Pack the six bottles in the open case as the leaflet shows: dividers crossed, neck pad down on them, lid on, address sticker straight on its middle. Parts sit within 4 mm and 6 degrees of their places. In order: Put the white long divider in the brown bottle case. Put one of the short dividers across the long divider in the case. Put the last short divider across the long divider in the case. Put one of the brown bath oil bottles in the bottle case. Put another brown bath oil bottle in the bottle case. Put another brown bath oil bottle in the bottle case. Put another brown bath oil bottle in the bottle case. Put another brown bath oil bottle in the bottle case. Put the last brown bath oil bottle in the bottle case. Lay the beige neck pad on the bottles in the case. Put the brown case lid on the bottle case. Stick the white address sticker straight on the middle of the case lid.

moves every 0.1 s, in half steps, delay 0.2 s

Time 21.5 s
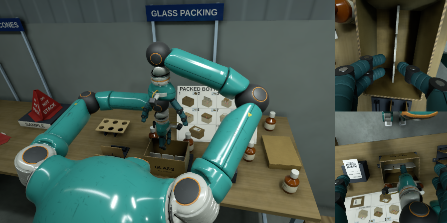C534 R486615405501600500404501527126t500425646i512574647m488574647e552587387 L480668435501600507478507403022t500520645i512481647m488481647e404615441

L384496533495498503500
L383498524495498503500
L382500517496500501500
L383500514494500500500
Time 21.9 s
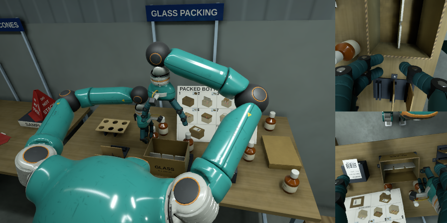C534 R486615405501600500404501527126t500425646i512574647m488574647e552587387 L456666443501600504479504402024t500521645i512480647m488480647e380614441

L387500513
L398500511498500501500e407486460
L416500507498500501500
L436502507498500501500
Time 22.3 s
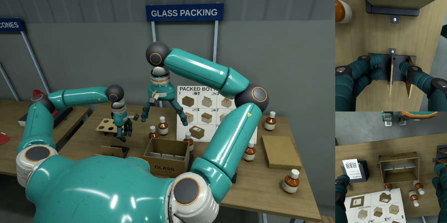C534 R486615405501600500404501527126t500425646i512574647m488574647e552587387 L431666446501600502479502402024t500521645i512480647m488480647e356613434

L460508504
L481514501
L496510501
hold
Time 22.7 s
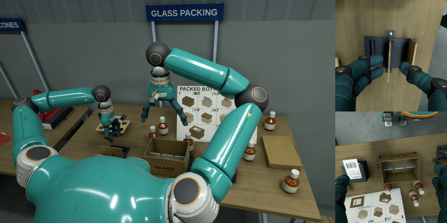C534 R486615405501600500404501527126t500425646i512574647m488574647e552587387 L421668446500600501478501402024t500521645i512480647m488480647e348613429

hold
L500500500
L500504500t500496500i500503500m500503500
L500522502t500497499i500503499m500503499
L501544504t500497500i500503500m500503500
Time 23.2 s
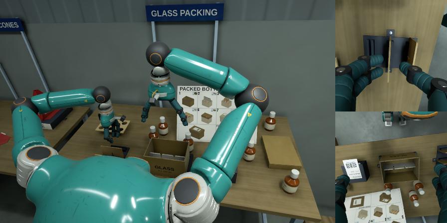C534 R486615405501600500404501527126t500425646i512574647m488574647e552587387 L421668447500600501478501402024t500521645i512480647m488480647e348613429

L501554504t500497499i500502499m500502499
L501556504498500501500t500494498i500505499m500505499
L500548502t500499500i500501500m500501500
L500540500t500497499i500503499m500503499
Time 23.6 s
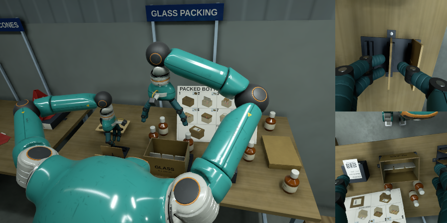C534 R486615405501600500404501527126t500425646i512574647m488574647e552587387 L421678447500600500479500402017t500517645i512483646m488483646e348618430

L500532500t500503502i500498501m500498501
L500524500t500499501i500502501m500502501
L500514500t500498501i500503501m500503501
Lt500496500i500504500m500504500
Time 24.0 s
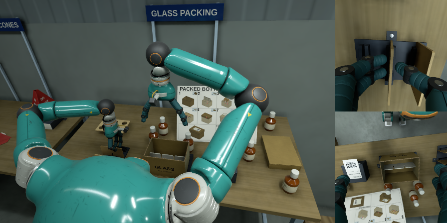C534 R486615405501600500404501527126t500425646i512574647m488574647e552587387 L421686448499600499479499402013t500516645i512485646m488485646e349622430

Lt500496500i500505500m500505500
Lt500496500i500505500m500505500
Lt500496500i500505500m500505500
Lt500496500i500505500m500505500
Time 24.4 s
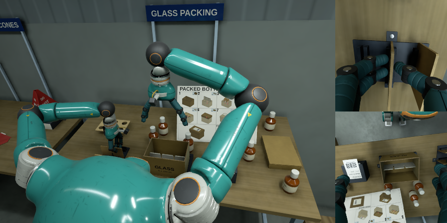C534 R486615405501600500404501527126t500425646i512574647m488574647e552587387 L421687448499600499479499402007t500512645i512488647m488488647e349623430

Lt500499499i500501499m500502499
Lt500495497i500504498m500504498
Lt500491495i500507496m500507496
L500496500t500490495
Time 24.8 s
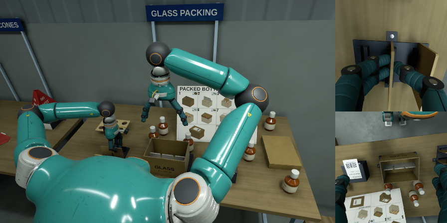C534 R486615405501600500404501527126t500425646i512574647m488574647e552587387 L421687448499600499479499402001t500510646i512492647m488492647e349622430

L500476500t500490496i500507497m500507497
L502456500
L508442500
L517436498500498500500
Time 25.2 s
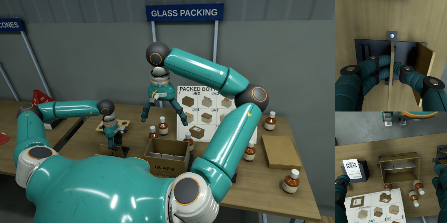C534 R486615405501600500404501527126t500425646i512574647m488574647e552587387 L421682448500600500479500402000t500509645i512493646m488492646e349620430

L540430496500486500500e533466517
L562428493502474500500e555464528
L572436493502462500500e564470531
L572450493502452500500
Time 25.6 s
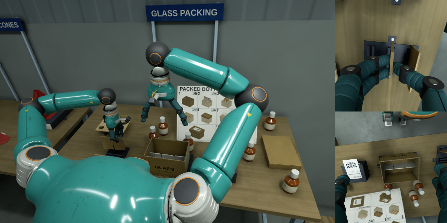C534 R485615405501600500404501527126t500425646i512574647m488574647e552587387 L427669447500600500486500401000t500509645i512492646m488492646e352615432

R500498500500500500500 L568456493504448501500
L566466492502448500500
L564472493502450500500
L566476494504450501500
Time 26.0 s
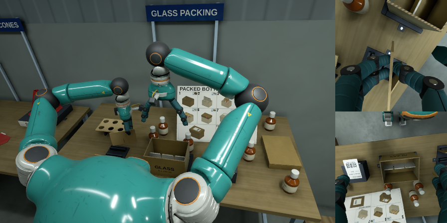C534 R486615405501600500404501527126t500425646i512574647m488574647e552587387 L443658445499600502521502402000t500509645i512492646m488492646e367609438

L566480492504448501500
L566484492502448500500
L568488493502450500500
L570492493504450501500
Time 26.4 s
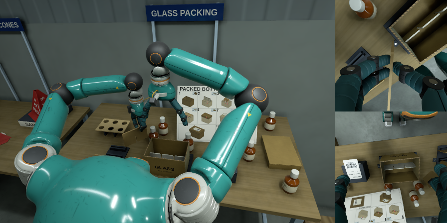C534 R486615405501600500404501527126t500425646i512574647m488574647e552587387 L459652443497600503561504421000t500509645i512492646m488492646e386604441

L574496492504448501500
L579500491501450502500
L583506490501454502500
L581510490502458500500
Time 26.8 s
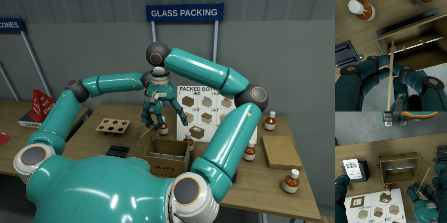C534 R486615405501600500404501527126t500425646i512574647m488574647e552587387 L476651441494600503586506450000t500509645i512492646m488492646e404602439

L572510492502464500500
L557510494502472500500
L534516496500484500500
L515518498500494498500
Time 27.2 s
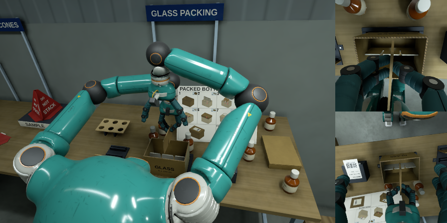C534 R486615405501600500404501527126t500425646i512574647m488574647e552587387 L490653439492600502596508474000t500509645i512492646m488492646e418602436

R498500500
L500504500
hold
hold
